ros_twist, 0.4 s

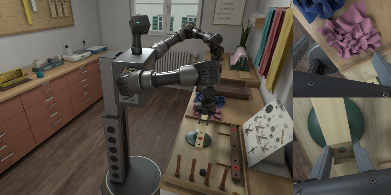R 482 -100 148, 1 0 -100, 99 -14 1, 36. L 551 350 272, 0 0 -100, 61 -79 0, 110. Base. Camera 353 -1089 789, -19 87 -45, 98 22 0

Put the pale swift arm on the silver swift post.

right_twist: {linear: {x: -0.020, y: 0.009, z: -0.005}, angular: {x: 0.00, y: 0.00, z: 0.00}}
right_gripper: {position: 0.000}
left_twist: {linear: {x: 0.000, y: 0.000, z: 0.000}, angular: {x: 0.00, y: 0.00, z: 0.00}}
left_gripper: {position: 0.110}
cmd_vel: {linear: {x: 0.000, y: 0.000}, angular: {z: 0.000}}
